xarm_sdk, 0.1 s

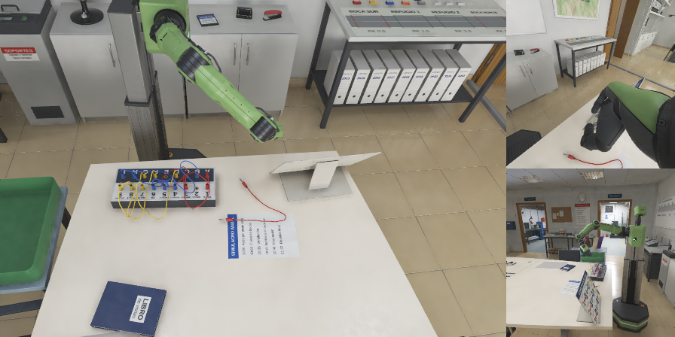R 443 -464 393, -29 36 -89, 82 56 -4, 13, tips 17 27 106, 17 67 108, 6 43 74, -10 40 66. Base. Camera 310 -1415 1358, 7 63 -77, 100 -2 8
arm.set_servo_cartesian([442.7, -463.6, 392.9, -177.2, -27.4, 123.1])
arm.set_gripper_position(117)
arm.move_thumb(17.3, 27.0, 106.1)
arm.move_index(17.2, 67.1, 108.0)
arm.move_middle(6.3, 43.5, 73.8)
arm.move_ring(-10.0, 40.3, 65.8)
base.move(0.0, 0.0, 0.0)

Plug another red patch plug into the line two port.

arm.set_servo_cartesian([442.7, -463.9, 366.6, -177.3, -27.5, 123.1])
arm.set_gripper_position(118)
arm.move_thumb(17.4, 27.0, 106.1)
arm.move_index(17.1, 67.3, 107.8)
arm.move_middle(6.3, 43.5, 74.0)
arm.move_ring(-10.0, 40.2, 65.1)
